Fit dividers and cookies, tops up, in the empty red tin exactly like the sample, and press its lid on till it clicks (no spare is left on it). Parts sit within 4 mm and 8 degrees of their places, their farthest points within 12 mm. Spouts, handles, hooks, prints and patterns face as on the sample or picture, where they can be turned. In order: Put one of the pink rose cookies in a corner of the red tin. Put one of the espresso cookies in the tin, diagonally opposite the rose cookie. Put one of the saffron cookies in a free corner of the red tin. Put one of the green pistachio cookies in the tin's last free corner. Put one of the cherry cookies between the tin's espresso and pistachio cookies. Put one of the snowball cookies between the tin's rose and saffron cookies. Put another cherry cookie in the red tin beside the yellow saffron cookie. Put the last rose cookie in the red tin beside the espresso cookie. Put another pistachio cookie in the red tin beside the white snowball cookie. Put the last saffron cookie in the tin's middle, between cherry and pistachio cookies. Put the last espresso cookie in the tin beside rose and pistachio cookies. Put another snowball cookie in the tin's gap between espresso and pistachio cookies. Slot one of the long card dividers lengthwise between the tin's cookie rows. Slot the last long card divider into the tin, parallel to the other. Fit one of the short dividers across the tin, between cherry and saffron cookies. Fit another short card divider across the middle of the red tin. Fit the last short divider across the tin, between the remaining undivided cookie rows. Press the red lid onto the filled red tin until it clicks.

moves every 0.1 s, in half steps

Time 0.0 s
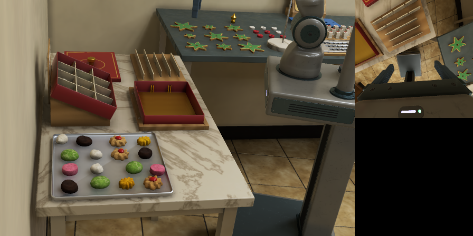C528 R531638716499600501514500599110e601539679

hold
B500500502
B500500509
B500500518
B500500528
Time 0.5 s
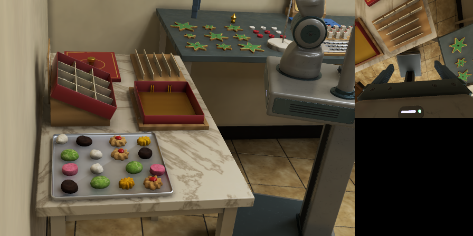C528 R530638714499600501512500599110e600539678

R500500498 B500500536
B500500544
B500500551
B500500558
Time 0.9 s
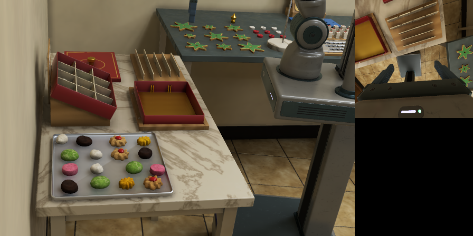C528 R526638699499600500499500600110e600539673

R500500498 B500500564
B500500569
B500500574
B500500578
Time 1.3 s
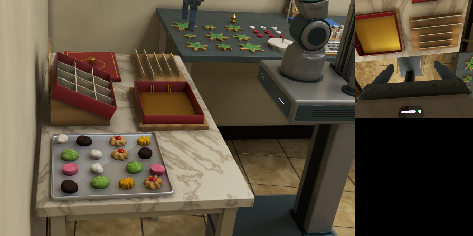C528 R522638675499600500479500598110e600539664

B500500582
B500500584
B500500585
B500500584
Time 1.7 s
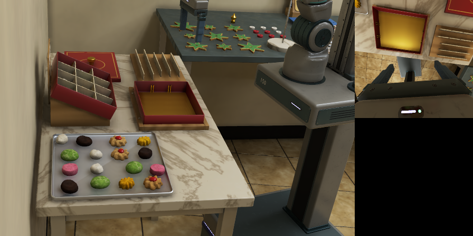C528 R525638646499600500456499590110e603539654

B500500583
B500500581
B500500579
B500500575
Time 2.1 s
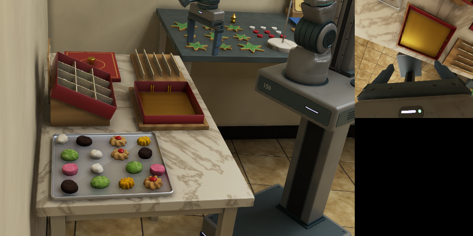C528 R534638618499600500436499577110e608539645

B500500570
B500500565
B500500558
B500500551
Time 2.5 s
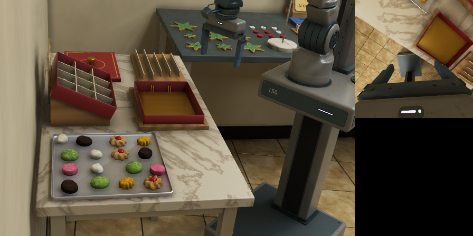C528 R546638598499600500422499563110e614539639

B500500543
B500500536
R498500502 B500500528
B500500519
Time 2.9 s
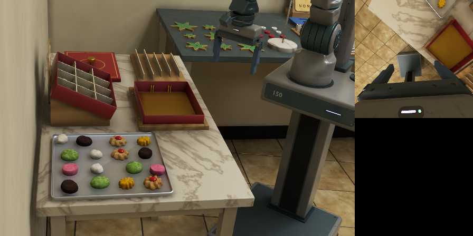C528 R555638587499600500415499553110e617539636

B500500509
B503500503
B512500501
B525500503
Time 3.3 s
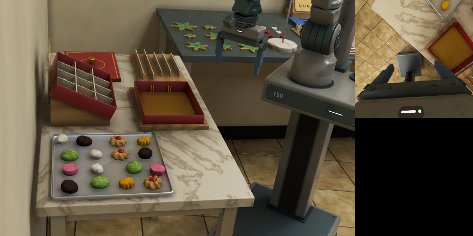C528 R556638585499600499414499552110e617539633

B538500505
B548500508
R498500498 B556501509
B562501510
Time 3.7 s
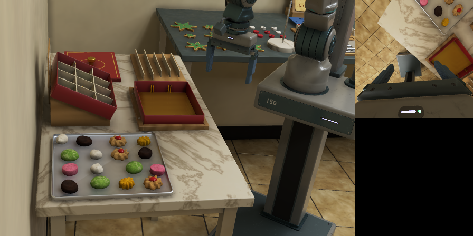C528 R547638566499600500413500550110e608539616

B565501509
B564500508
B560500508
B554500508
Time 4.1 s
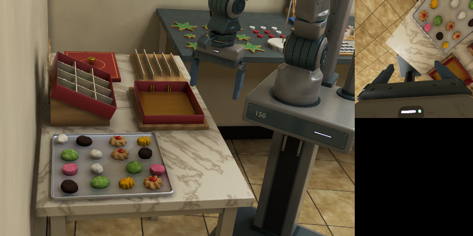C528 R536638540499600500412499548110e595539592

B546500508
B535500506
B523500504
B510500502
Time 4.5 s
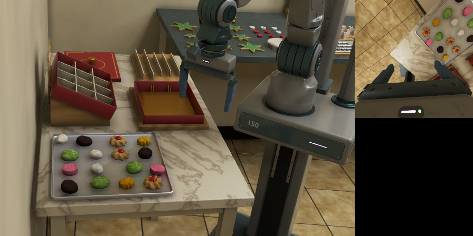C528 R530638524499600500411499546110e588539577

hold
hold
hold
hold
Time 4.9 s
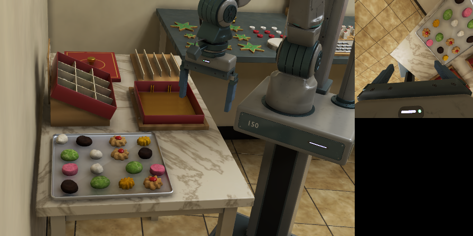C528 R530638524499600500411499546110e588539577

hold
hold
R492500514500504500460
R483502531500508500460
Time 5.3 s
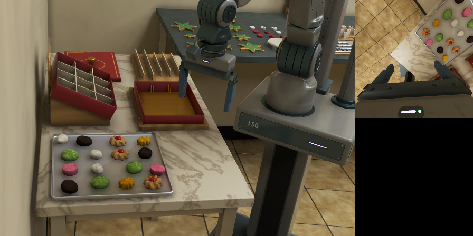C528 R529638525499600500412499547108e588539578

R474504551500518500460
R468506561500526500483
R470504559500532500500
R474504551500536500500
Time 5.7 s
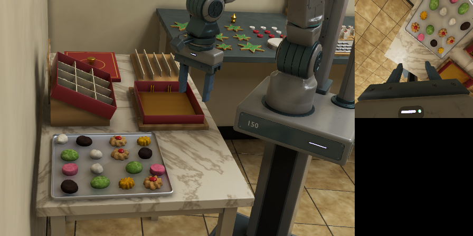C528 R523639537499600500421500562060e588538581

R477504545502536500500
R477504541502536500500
R475504543500536500500
R474504549500536500500
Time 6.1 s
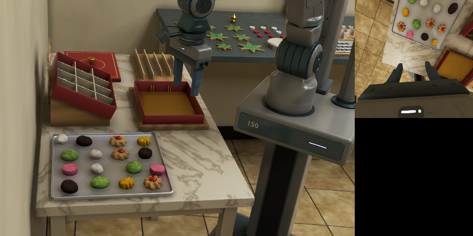C528 R518640546499600500441500581060e586538582

R470504557500532500500
R468504561500528500500
R474504549500520500500
R483504533502510500500
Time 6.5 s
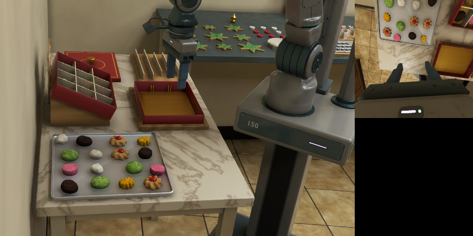C528 R512641558500600500459500591060e584538583

R491502516
hold
R500498502500500500500
hold
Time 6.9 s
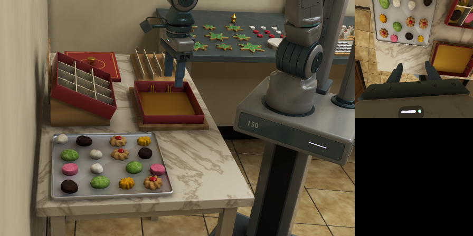C528 R511641561500600501460499592060e584538583

R500500500
hold
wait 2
R490492492500500500487
R473488485
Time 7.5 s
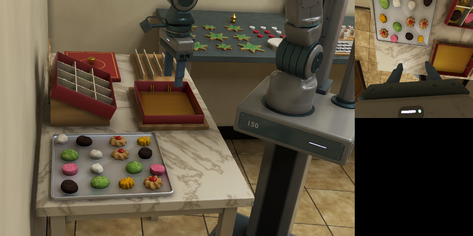C528 R510640560500600501460499592052e583538583

R451506470
R433530458
R420548451
R416554449498500502500
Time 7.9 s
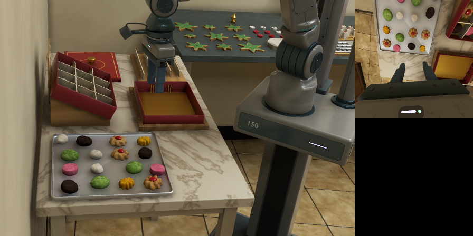C528 R497645552500600501460499592047e572545572

R416556451
R418556451
R416558451
R416558449
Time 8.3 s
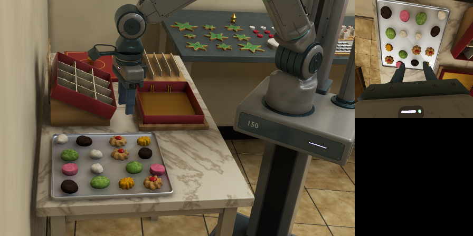C528 R479657541500600500460500592047e555558561

R416556451
R418556449
R416556449
R416556449
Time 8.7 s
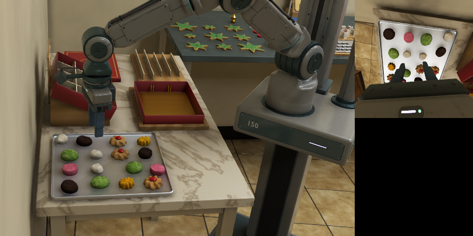C528 R461669531500600500460500592047e540577553

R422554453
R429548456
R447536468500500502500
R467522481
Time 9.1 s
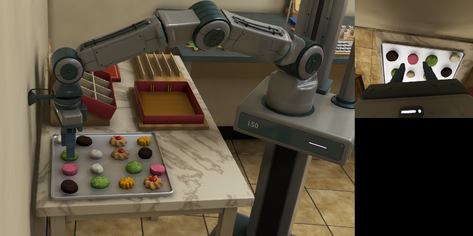C528 R447680522500600500460500592047e527600552

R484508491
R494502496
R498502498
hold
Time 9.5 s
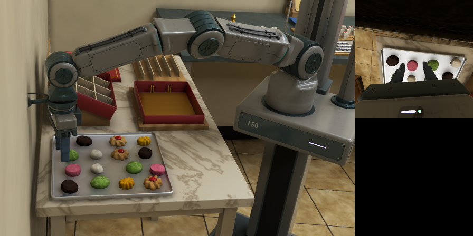C528 R445681521499600500460500592047e526604552

R500500500
hold
hold
R512504500500500502500
R526508499498500504500
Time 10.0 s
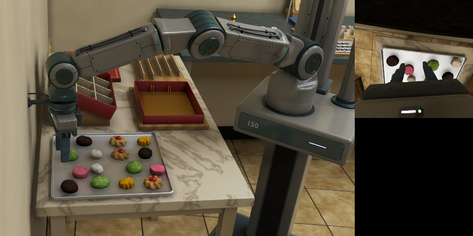C528 R446682521499600500460499592047e526603551

R540512499494500512500
R548520498491500518500
R544534501493500520500
R532544501495500516500
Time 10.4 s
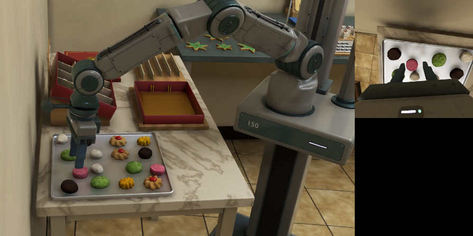C528 R454686520487599495460500592047e536588548

R516544499e512498488
R504532500498500502497e500512490
R500518500500500500496
R500508502500500500497
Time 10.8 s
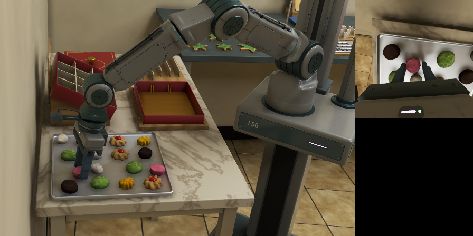C528 R456694520484598493460500592043e537588546

hold
R500500500500500500497
hold
R500500500500500500497
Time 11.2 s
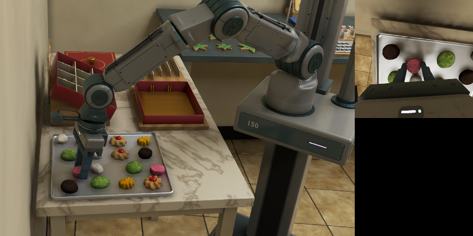C528 R456694520484598493460499592038e537589546

R500498500
R500482500
R502462504500502500500
R513442520500504500500
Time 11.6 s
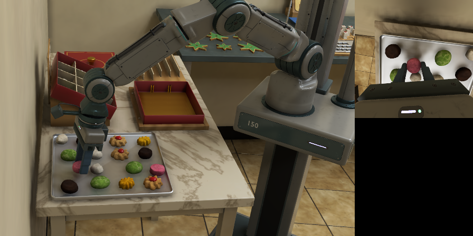C528 R457689521484598493461500592037e538586547

R523432539500508500500
R538448567500510500500
R551476588500512498500
R555494598500516498500
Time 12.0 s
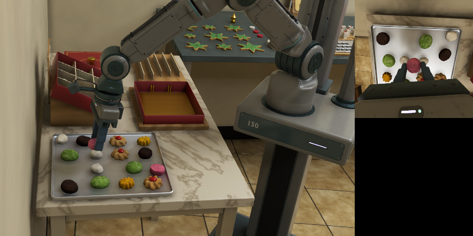C528 R466680536483598494468500595037e545572553

R551498600500520500500
R549498602502526500500
R545498605502530498500
R542500607500532498500
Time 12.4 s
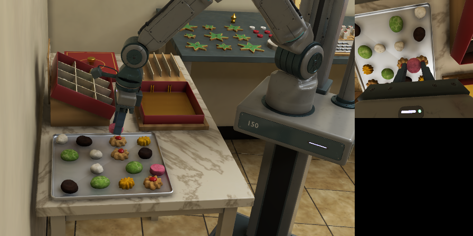C528 R476679558483598498488500599037e550562561

R540500607500534500500
R536500609502536500500
R532500607502538500500
R528500609500538500500
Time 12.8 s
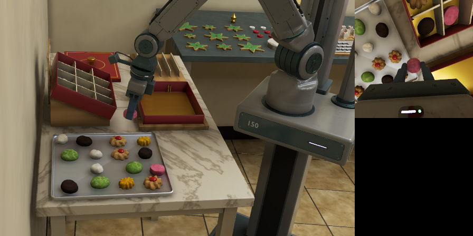C528 R483680581483598503515500599037e552556569

R526500611500536498500
R522498613500534498500
R520500609500532500500e489498532
R516500612502528500500e487500536
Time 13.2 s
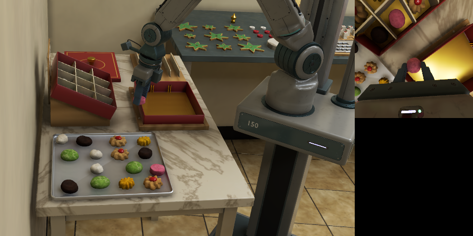C528 R488680606484598507539500592037e550554578

R514500612502524500500e481502545
R510500612500520500500
R508500612500516500500
R506500606500514500500
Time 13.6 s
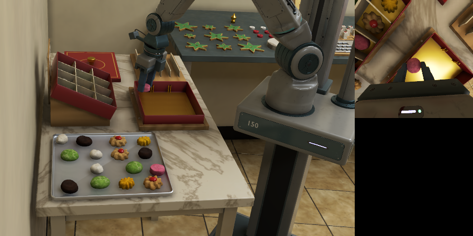C528 R490680630485599509551500586037e546555589

R503500596500510500500
R500500572502506500500
R502500546502504500500
R501498522
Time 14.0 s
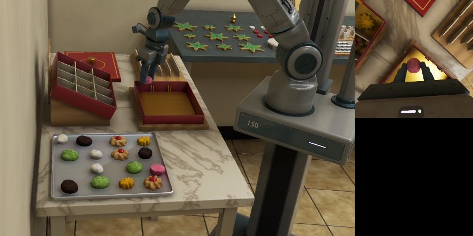C528 R491680644486598510555499583037e543556597

hold
R500500502
hold
hold
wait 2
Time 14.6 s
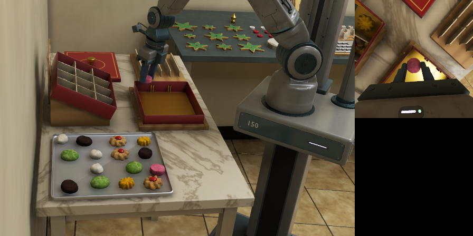C528 R491680644486598510555499583037e543556598

R500516502
R498534504
R498548504
R500552500
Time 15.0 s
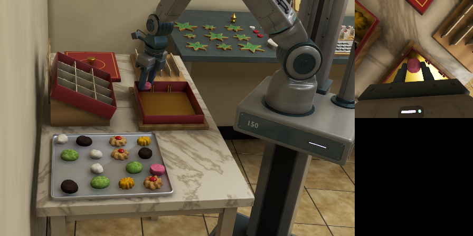C528 R490687645486598510555499583037e539560600

R502546500
R500534500
R500520500
R500510500
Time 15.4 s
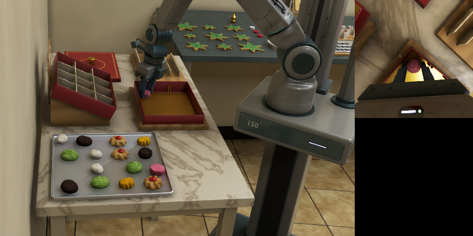C528 R490694645486598510555499583037e535563604

hold
R500502500
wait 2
R500502500498500500507
hold
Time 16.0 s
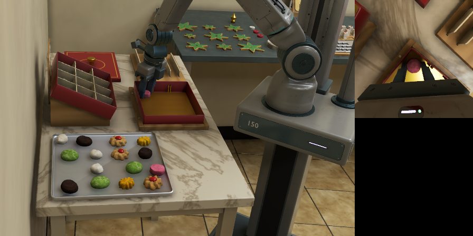C528 R491694645486598510555500583044e535564604

hold
hold
R502494498
R506486496
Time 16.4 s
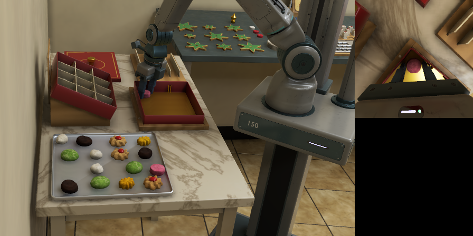C528 R491694645486599509555500583044e535563605

R508476494
R504464496
R500450488500502500500
R501440468500504498500
